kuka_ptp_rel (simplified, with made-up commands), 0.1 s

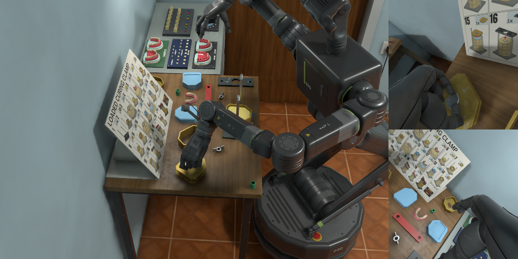R joints 145 85 -86 128 94 -104 51, 350 -362 282, 0 1 -100, 98 -18 0, 96, tips 15 -10 124, 23 103 125, 6 104 126, -10 41 66, -21 39 60. L joints 95 12 -90 80 50 -94 100, 609 35 28, -1 -2 -100, -85 -53 1, 9, tips 18 -29 108, 19 -62 109, 6 -44 64, -10 -42 56, -22 -41 51. Torso joints 182. Base. Camera 947 1007 1219, -24 -67 -70, -93 37 -3

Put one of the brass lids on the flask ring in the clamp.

L: PTP_REL {A1 1.35, A2 0.68, A3 1.26, A4 3.06, A5 1.08, A6 -1.09, A7 -1.55}
L: GRIP(0.0)
